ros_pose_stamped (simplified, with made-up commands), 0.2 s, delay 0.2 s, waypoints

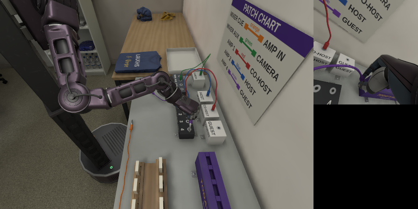R 275 -597 169, 8 -18 -98, 42 -89 20, 3, tips 13 27 104, 13 49 105, 5 37 53, -9 35 47, -18 34 43. Base. Camera -52 -793 630, 43 54 -72, 75 -66 -4
pose: {position: {x: 0.2753, y: -0.5972, z: 0.1693}, orientation: {x: 0.971, y: 0.218, z: 0.022, w: 0.096}}
gripper: {position: 0.0034}
thumb: {thumb_x: 0.0126, thumb_y: 0.0269, thumb_z: 0.1043}
index: {index_x: 0.0134, index_y: 0.0487, index_z: 0.1054}
middle: {middle_x: 0.0053, middle_y: 0.0371, middle_z: 0.0532}
ring: {ring_x: -0.0087, ring_y: 0.0347, ring_z: 0.0474}
little: {little_x: -0.0181, little_y: 0.0342, little_z: 0.0433}
base: {forward: 0.0000, left: 0.0000, turn_left: 0.000}

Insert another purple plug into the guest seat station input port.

pose: {position: {x: 0.3126, y: -0.6245, z: 0.1873}, orientation: {x: 0.977, y: 0.132, z: 0.152, w: 0.068}}
gripper: {position: 0.0000}
thumb: {thumb_x: 0.0136, thumb_y: 0.0365, thumb_z: 0.1016}
index: {index_x: 0.0143, index_y: 0.0393, index_z: 0.1022}
middle: {middle_x: 0.0052, middle_y: 0.0371, middle_z: 0.0531}
ring: {ring_x: -0.0089, ring_y: 0.0349, ring_z: 0.0472}
little: {little_x: -0.0178, little_y: 0.0342, little_z: 0.0433}
base: {forward: -0.0002, left: -0.0001, turn_left: 0.000}
